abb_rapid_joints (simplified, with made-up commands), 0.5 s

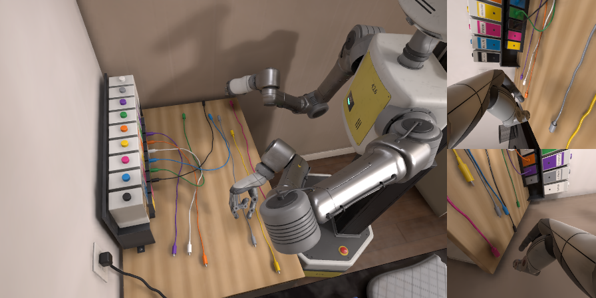R joints 4 12 -21 128 -28 -91 -12, 516 -316 82, 16 -65 -74, 97 24 0, 11, tips 15 31 134, 16 70 136, 7 47 80, -11 44 71. L joints 80 52 -118 140 33 -112 102, 479 284 94, -5 70 -71, -100 -5 1, 11, tips 15 -31 134, 17 -70 135, 7 -47 80, -11 -43 71. Torso joints 645. Base. Camera 568 691 966, -2 -61 -79, -100 -3 4
T_ROB_R: MoveAbsJ [4.2,12.2,-21.1,127.7,-28.2,-90.7,-12.0], v10, fine, tool0;
T_ROB_R: g_MoveTo 11.3;
T_ROB_R: Set_thumb [15.4,31.3,134.3];
T_ROB_R: Set_index [16.3,70.4,135.6];
T_ROB_R: Set_middle [6.7,47.2,79.8];
T_ROB_R: Set_ring [-10.7,43.6,70.8];
T_ROB_L: MoveAbsJ [79.7,52.2,-117.9,139.9,33.2,-112.2,102.5], v10, fine, tool0;
T_ROB_L: g_MoveTo 11.2;
T_ROB_L: Set_thumb [15.3,-31.1,134.4];
T_ROB_L: Set_index [16.6,-70.4,135.3];
T_ROB_L: Set_middle [7.1,-46.5,79.8];
T_ROB_L: Set_ring [-10.6,-43.4,71.0];
Set_torso [645.1];
Set_base [0.0,0.0,0.0];

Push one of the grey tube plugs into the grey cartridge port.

T_ROB_R: MoveAbsJ [4.1,12.2,-21.1,127.5,-28.2,-90.5,-11.9], v10, fine, tool0;
T_ROB_R: Set_thumb [15.2,31.4,134.3];
T_ROB_R: Set_index [15.9,70.5,135.6];
T_ROB_R: Set_middle [6.6,47.4,80.0];
T_ROB_R: Set_ring [-11.2,43.5,70.7];
T_ROB_L: MoveAbsJ [74.9,57.8,-118.1,143.3,34.7,-114.6,111.8], v150, fine, tool0;
T_ROB_L: g_MoveTo 11.3;
T_ROB_L: Set_thumb [15.0,-30.6,134.5];
T_ROB_L: Set_index [16.5,-70.1,135.3];
T_ROB_L: Set_middle [7.0,-46.6,80.0];
T_ROB_L: Set_ring [-10.6,-43.4,71.1];
Set_base [-0.1,0.0,0.0];
